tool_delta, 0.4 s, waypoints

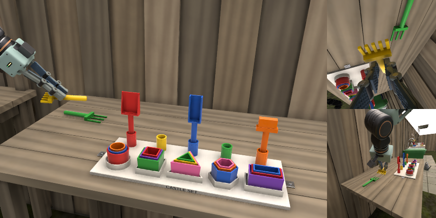R -318 298 833, 65 74 18, -4 -20 98, 15. Base. Camera 1202, 0 39 92, 100 -1 0

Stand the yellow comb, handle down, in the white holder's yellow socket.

R417503452491513548485 B500500500
